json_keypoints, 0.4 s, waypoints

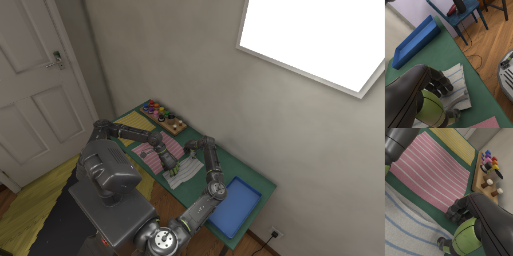R 543 102 29, 0 1 -100, 0 100 1, 37, tips 15 20 124, 21 73 126, 4 73 125, -13 72 121, -27 74 109. L 368 106 29, 1 -1 -100, -1 100 -1, 37, tips 15 -21 124, 21 -73 125, 4 -72 126, -12 -72 121, -28 -74 109. Base. Camera -57 -393 1076, 54 44 -72, 67 -74 5
{"right": {"points": [543.2, 101.0, 149.3, 542.8, 73.0, 29.1, 542.7, 130.2, 29.4], "thumb": [14.6, 20.5, 124.1], "index": [20.7, 72.9, 125.5], "middle": [4.2, 72.6, 125.2], "ring": [-12.7, 71.6, 121.4], "little": [-27.5, 74.0, 109.2]}, "left": {"points": [366.7, 106.8, 149.1, 367.6, 134.4, 28.9, 367.9, 77.8, 29.3], "thumb": [15.0, -21.0, 124.2], "index": [21.0, -72.6, 125.1], "middle": [3.7, -72.4, 125.6], "ring": [-12.5, -71.9, 121.5], "little": [-27.7, -74.2, 108.8]}, "base": [0.0, 0.0, 0.000]}

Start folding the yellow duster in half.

{"right": {"points": [543.0, 123.0, 157.4, 542.7, 95.2, 37.2, 542.6, 152.4, 37.5], "thumb": [14.5, 20.4, 124.1], "index": [20.8, 73.6, 125.6], "middle": [4.2, 72.1, 125.3], "ring": [-12.6, 72.7, 121.3], "little": [-27.1, 75.0, 109.0]}, "left": {"points": [366.8, 129.1, 157.5, 367.6, 156.9, 37.4, 368.0, 100.3, 37.6], "thumb": [15.1, -21.2, 124.2], "index": [21.3, -72.5, 125.0], "middle": [3.7, -72.8, 125.7], "ring": [-12.7, -72.9, 121.4], "little": [-27.5, -74.6, 108.7]}}
